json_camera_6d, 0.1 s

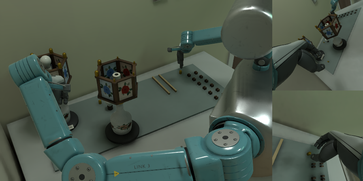R 239 -143 1585, 5 80 60, 3 -60 80, 30, tips 15 24 124, 24 69 125, 7 69 125. L -231 47 905, 4 79 61, -2 61 -79, 34, tips 15 -22 124, 24 -71 125, 7 -71 125. Base. Camera 927, -5 -80 -60
{"right": {"position": [0.239, -0.143, 1.585], "rotation": [-0.998, 0.018, 0.056, 0.034, -0.600, 0.799], "gripper": 0.030, "thumb": [0.015, 0.024, 0.124], "index": [0.024, 0.069, 0.125], "middle": [0.007, 0.069, 0.125]}, "left": {"position": [-0.231, 0.047, 0.905], "rotation": [0.999, -0.023, -0.043, -0.020, 0.607, -0.795], "gripper": 0.034, "thumb": [0.015, -0.022, 0.124], "index": [0.024, -0.071, 0.125], "middle": [0.007, -0.071, 0.125]}, "base": [0.000, 0.000, 0.000]}

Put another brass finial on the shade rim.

{"right": {"position": [0.239, -0.141, 1.586], "rotation": [-0.998, 0.019, 0.055, 0.033, -0.600, 0.799], "gripper": 0.030, "thumb": [0.015, 0.024, 0.124], "index": [0.024, 0.070, 0.125], "middle": [0.007, 0.069, 0.125]}, "left": {"position": [-0.231, 0.047, 0.905], "rotation": [0.999, -0.022, -0.044, -0.022, 0.606, -0.795], "gripper": 0.034, "thumb": [0.016, -0.022, 0.124], "index": [0.024, -0.071, 0.125], "middle": [0.007, -0.071, 0.125]}, "base": [0.000, 0.000, 0.000]}
